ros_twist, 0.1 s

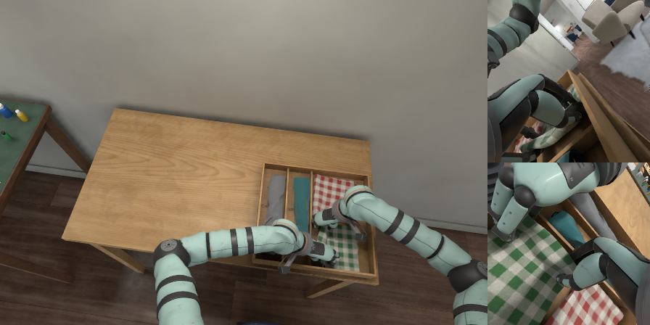R 501 -33 35, 0 -30 -95, -1 95 -30, 11, tips 12 28 104, 18 51 105, 3 51 105. L 402 -33 34, 0 -32 -95, 0 95 -32, 11, tips 12 -27 105, 18 -51 105, 4 -51 105. Base. Camera 186 215 985, 47 3 -88, 14 -99 3

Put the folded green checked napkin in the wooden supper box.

right_twist: {linear: {x: 0.002, y: 0.012, z: 0.011}, angular: {x: 0.00, y: 0.00, z: 0.00}}
right_gripper: {position: 0.017}
right_thumb: {thumb_x: 0.000, thumb_y: -0.012, thumb_z: 0.000}
right_index: {index_x: 0.001, index_y: 0.013, index_z: 0.000}
right_middle: {middle_x: 0.000, middle_y: 0.015, middle_z: 0.001}
left_twist: {linear: {x: -0.002, y: 0.008, z: 0.005}, angular: {x: 0.00, y: 0.00, z: 0.00}}
left_gripper: {position: 0.017}
left_thumb: {thumb_x: -0.001, thumb_y: 0.024, thumb_z: -0.002}
left_index: {index_x: 0.001, index_y: -0.014, index_z: -0.001}
left_middle: {middle_x: 0.000, middle_y: -0.013, middle_z: -0.003}
cmd_vel: {linear: {x: 0.000, y: 0.000}, angular: {z: 0.00}}
